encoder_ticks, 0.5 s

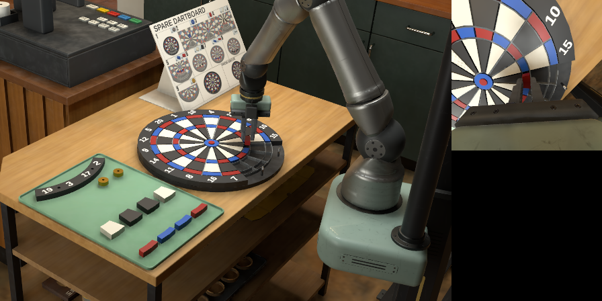R joints 10 28 -25 121 19 35 26, 406 -220 61, -1 0 -100, -96 -28 1, 15. Torso joints 489. Base. Camera 76 1518 1029, 19 -84 -50, -96 -26 7
2162,2365,1768,3425,2267,2447,2339,15,489,0,0,2048

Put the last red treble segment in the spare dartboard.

2167,2375,1775,3427,2273,2436,2332,0,489,0,0,2048
